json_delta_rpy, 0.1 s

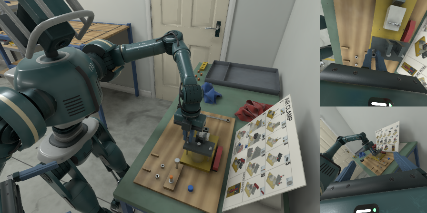R 293 -302 1149, 57 82 -7, 77 -57 -30, 110. L 478 114 979, -1 0 -100, 100 -8 -1, 12. Base. Camera 600 -424 1542, -33 73 -60, 92 39 -3

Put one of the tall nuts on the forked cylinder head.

{"left": {"position": {"x": -0.1, "y": -0.4, "z": -2.1}, "grip": 0.00}}
